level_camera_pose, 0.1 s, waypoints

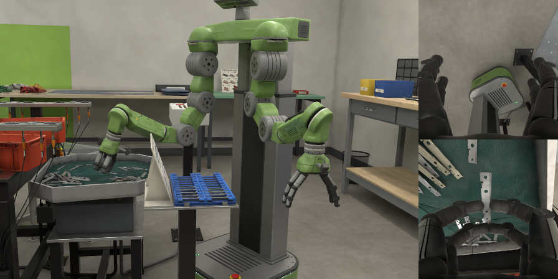R -435 450 1627, -32 94 5, -13 0 -99, 6, tips 18 -12 131, 18 10 131, -18 6 129, -18 -6 129. L 315 400 1163, 0 100 0, -99 0 -10, 126, tips 18 74 147, 18 -74 147, -18 -74 147, -18 74 147. Base. Camera 514, 0 18 98, 100 -2 0
R391613657468594505487500401006t500500500i500500500m500500500r500500500 L579600541500600500401500490126t500500500i500500500m500500500r500500500 B500500500

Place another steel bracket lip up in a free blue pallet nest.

R425605641470595500500500400000t500507496i500490495m500494497r500506497 L579600541500600500400500491126
